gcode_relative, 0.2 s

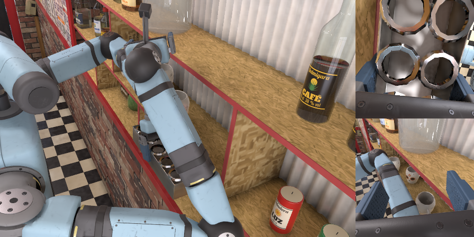R 446 -65 601, 51 86 -7, 84 -48 24, 94. L 444 -149 300, -1 -40 -92, -100 0 1, 90. Camera 120 -773 878, 43 72 -55, 88 -48 6

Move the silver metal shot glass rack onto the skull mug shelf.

T2 G91 G1 X29.1 Y-13.5 Z-0.3 A0.0 B0.0 C0.0 S71.0
